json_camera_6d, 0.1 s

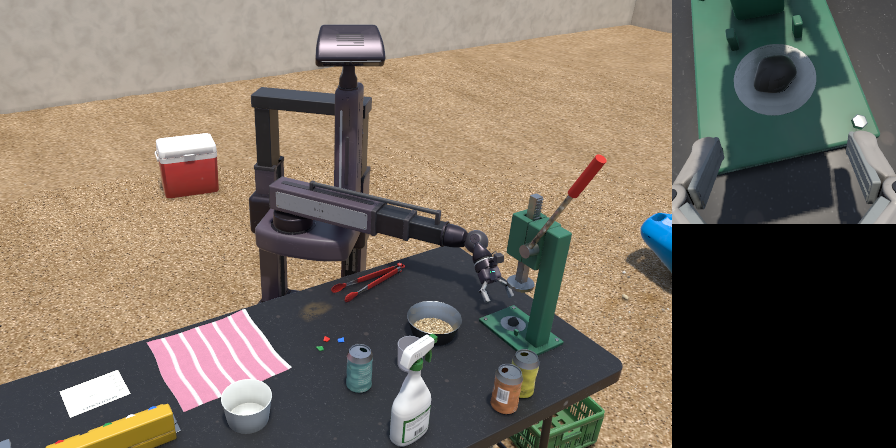R 489 226 1888, 27 87 -40, -94 15 -30, 70. Camera 1160, 1 -87 -48
{"arm": {"position": [0.489, 0.226, 1.888], "rotation": [0.200, -0.460, -0.865, -0.942, 0.153, -0.299], "gripper": 0.070}}

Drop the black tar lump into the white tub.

{"arm": {"position": [0.507, 0.244, 1.859], "rotation": [0.203, -0.452, -0.869, -0.942, 0.151, -0.299], "gripper": 0.060}}
